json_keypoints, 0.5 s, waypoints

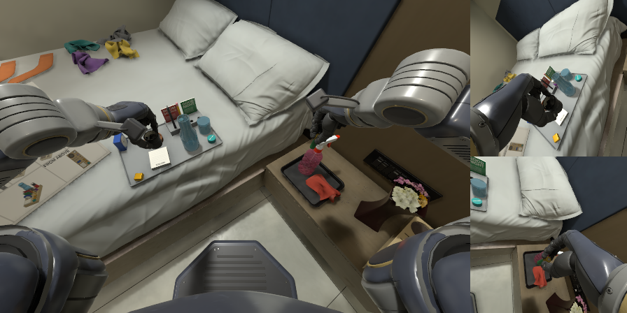R 403 -212 428, 0 0 -100, 100 -6 0, 5, tips 15 35 124, 23 54 125, 6 57 124, -10 43 56, -22 42 51. L 401 216 429, 17 -2 -99, -98 12 -17, 19, tips 15 -23 124, 16 -69 125, 6 -45 63, -10 -42 56, -22 -42 51. Base. Head 0 54. Camera 106 1 757, 58 0 -82, 0 -100 0
{"right": {"points": [402.9, -212.2, 548.1, 390.3, -211.7, 428.1, 415.7, -213.3, 428.1], "thumb": [15.3, 35.0, 124.4], "index": [23.4, 54.0, 125.5], "middle": [5.6, 56.9, 124.4], "ring": [-10.0, 42.6, 56.0], "little": [-21.9, 41.5, 51.1]}, "left": {"points": [381.1, 218.1, 547.2, 382.5, 217.9, 425.7, 420.2, 213.3, 432.3], "thumb": [14.9, -23.5, 123.8], "index": [15.6, -68.8, 125.1], "middle": [6.2, -45.3, 62.5], "ring": [-9.8, -42.2, 56.0], "little": [-21.9, -41.9, 50.6]}, "base": [0.0, 0.0, 0.000], "head": [-0.001, 0.950]}

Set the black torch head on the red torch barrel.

{"right": {"points": [401.9, -212.8, 548.6, 392.1, -212.5, 428.6, 412.1, -213.8, 428.6], "thumb": [15.0, 43.5, 122.0], "index": [22.6, 50.7, 124.3], "middle": [6.2, 51.4, 121.9], "ring": [-10.5, 42.1, 56.4], "little": [-21.5, 41.6, 51.2]}, "left": {"points": [380.4, 217.4, 547.8, 389.3, 216.2, 427.6, 412.1, 213.5, 431.5], "thumb": [16.2, -38.6, 120.3], "index": [16.8, -52.4, 120.2], "middle": [6.2, -45.0, 62.8], "ring": [-9.9, -42.3, 55.9], "little": [-21.4, -41.5, 50.9]}, "base": [-39.9, -114.8, -0.281]}
